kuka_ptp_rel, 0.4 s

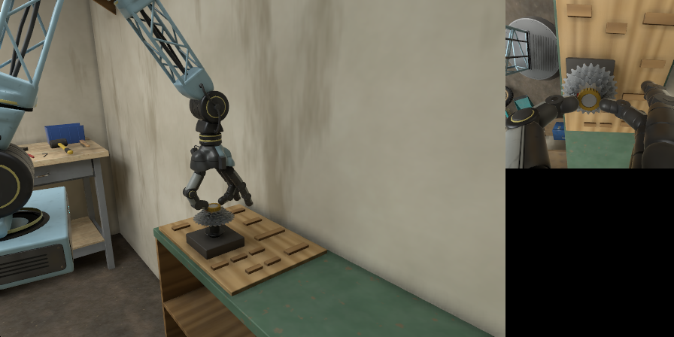R joints -2 16 1 129 -1 34 -3, 535 29 135, 0 0 -100, 99 14 0, 32, tips 0 -30 158, 30 97 175, 0 26 160, -30 100 175. Torso joints 542. Camera 205 -837 505, 45 85 -28, 88 -47 -2

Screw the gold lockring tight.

PTP_REL {A1 -4.92, A2 -0.14, A3 -5.74, A4 0.34, A5 3.14, A6 -0.37, A7 24.56}
GRIP(17.4)
SET_index({index_x 0.0, index_y -1.5, index_z 1.3})
